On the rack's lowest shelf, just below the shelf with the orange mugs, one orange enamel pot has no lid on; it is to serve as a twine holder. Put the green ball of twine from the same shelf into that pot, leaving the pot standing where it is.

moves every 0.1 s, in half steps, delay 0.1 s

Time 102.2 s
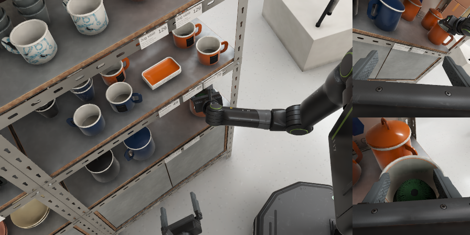C557 R501767454480547586597501523073e584740395 L475757334483527595587458527110e555738266

R506480477521490506500
R508474467524486508500
R510470457521482507500
R510468444512476503500
R514468433503472496500
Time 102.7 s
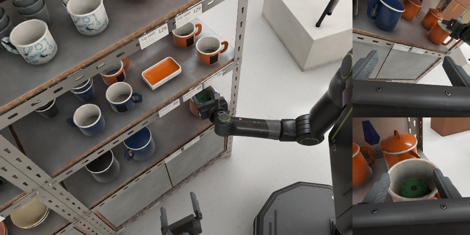C557 R502761446467530590594501534073e593742385 L475757334483527595587458527110e555738266

R518472433492474493500
R521478438485476492500
R521482443481478489500
R520482446480480487500
R516486456484484490500
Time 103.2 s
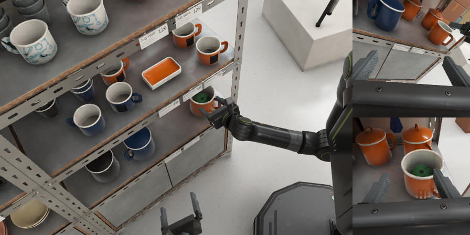C557 R507754428450540577583499555073e606743370 L475757334483527595587458527110e555738266

R514490469488488493500
R508494485
R505498496497498499500
hold
hold
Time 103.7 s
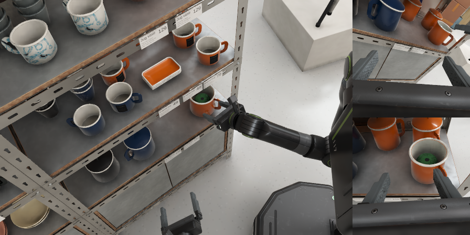C557 R510752421445550567578500563073e608742365 L475757334483527595587458527110e555738266

hold
hold
R501500502
hold
hold
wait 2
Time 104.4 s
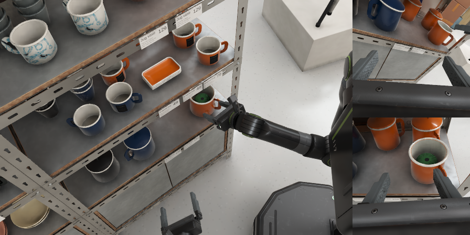C557 R510752421445550567578500563073e609742366 L475757334483527595587458527110e555738266

hold
hold
hold
hold
hold
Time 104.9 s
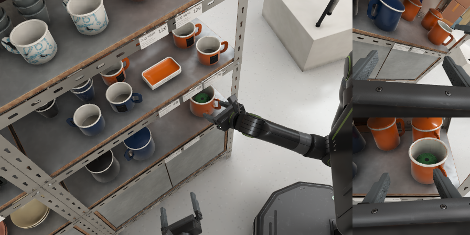C557 R510752421445550567578500563073e609742366 L475757334483527595587458527110e555738266

done
